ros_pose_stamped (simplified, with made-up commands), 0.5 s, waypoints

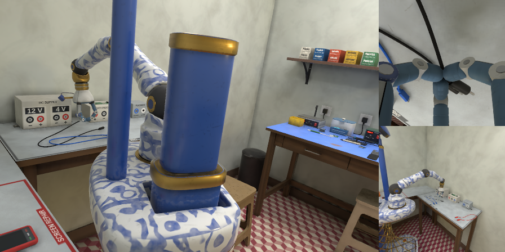R 592 216 44, -10 -10 -99, 85 -52 -3, 2, tips 0 -7 132, 8 5 132, -9 4 132. Base. Camera -686 236 417, 88 -38 -27, -36 -92 12
pose: {position: {x: 0.5917, y: 0.2157, z: 0.0441}, orientation: {x: 0.869, y: 0.491, z: -0.068, w: 0.021}}
gripper: {position: 0.0016}
thumb: {thumb_x: 0.0000, thumb_y: -0.0067, thumb_z: 0.1324}
index: {index_x: 0.0083, index_y: 0.0054, index_z: 0.1318}
middle: {middle_x: -0.0090, middle_y: 0.0037, middle_z: 0.1322}
base: {forward: 0.0000, left: 0.0000, turn_left: 0.000}

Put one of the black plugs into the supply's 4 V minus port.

pose: {position: {x: 0.5689, y: 0.2638, z: 0.0502}, orientation: {x: 0.695, y: 0.719, z: -0.017, w: 0.032}}
gripper: {position: 0.0000}
thumb: {thumb_x: 0.0000, thumb_y: -0.0015, thumb_z: 0.1283}
index: {index_x: 0.0004, index_y: 0.0003, index_z: 0.1267}
middle: {middle_x: -0.0005, middle_y: 0.0005, middle_z: 0.1269}
